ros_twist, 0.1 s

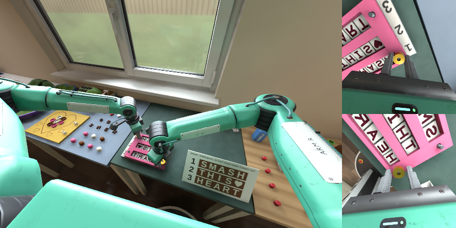R 360 112 54, 0 -1 -100, 89 -47 0, 36. L 473 290 55, 1 -1 -100, 69 72 0, 26. Base. Camera 135 20 586, 71 16 -69, 22 -97 0

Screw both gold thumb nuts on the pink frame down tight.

right_twist: {linear: {x: 0.000, y: 0.000, z: 0.000}, angular: {x: 0.00, y: 0.00, z: 0.00}}
right_gripper: {position: 0.036}
left_twist: {linear: {x: 0.002, y: 0.004, z: -0.001}, angular: {x: -0.01, y: -0.01, z: -0.03}}
left_gripper: {position: 0.016}
cmd_vel: {linear: {x: 0.000, y: 0.000}, angular: {z: 0.00}}
